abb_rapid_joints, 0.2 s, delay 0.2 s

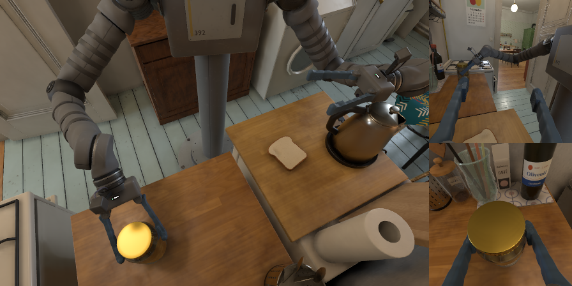R joints 44 45 -40 101 -152 69 -1, 700 -247 117, 72 28 -64, 36 -93 0, 92. L joints 11 38 19 112 -88 113 -93, 398 251 275, 1 -100 -7, -99 -1 -10, 124. Camera 781 -80 700, -51 6 -86, 11 99 0
T_ROB_R: MoveAbsJ [44.3,45.4,-39.7,100.8,-151.9,69.4,-1.3], vmax, fine, tool0;
T_ROB_R: g_MoveTo 91.7;
T_ROB_L: MoveAbsJ [11.4,38.4,18.9,111.8,-88.4,112.8,-93.0], vmax, fine, tool0;
T_ROB_L: g_MoveTo 124.0;

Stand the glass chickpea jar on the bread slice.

T_ROB_R: MoveAbsJ [48.5,46.2,-39.3,102.5,-150.9,74.4,-2.3], vmax, fine, tool0;
T_ROB_R: g_MoveTo 69.8;
T_ROB_L: MoveAbsJ [11.3,38.4,19.0,111.8,-88.3,112.8,-93.0], vmax, fine, tool0;
